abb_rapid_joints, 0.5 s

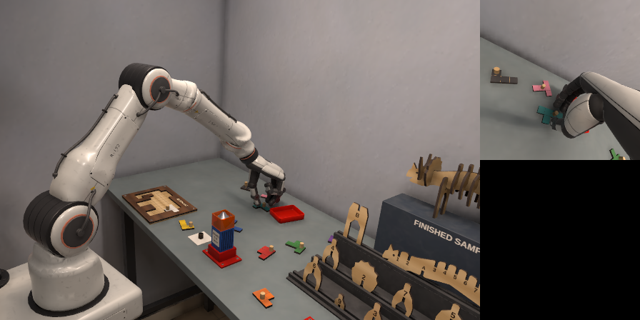R joints -5 36 88 -48 32 53, 791 22 33, 0 0 -100, 91 -42 0, 25, tips 21 43 176, 33 89 178, 9 89 178, -14 57 94, -31 55 84. Torso joints 493. Base. Camera -255 -775 665, 70 62 -34, 67 -74 5
MoveAbsJ [-5.4,36.3,88.2,-47.9,32.3,52.9], vmax, fine, tool0;
g_MoveTo 24.7;
Set_thumb [21.1,43.0,176.4];
Set_index [33.3,88.9,178.1];
Set_middle [8.7,89.1,178.2];
Set_ring [-14.2,57.0,93.5];
Set_little [-30.8,55.4,84.2];
Set_torso [493.3];
Set_base [0.0,0.0,0.0];

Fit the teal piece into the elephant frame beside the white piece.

MoveAbsJ [-5.5,36.6,88.3,-48.4,31.9,53.7], vmax, fine, tool0;
g_MoveTo 6.3;
Set_thumb [21.3,51.4,176.5];
Set_index [33.3,78.4,178.2];
Set_middle [8.7,77.5,178.3];
Set_ring [-14.3,57.0,93.5];
Set_little [-29.9,55.4,83.9];
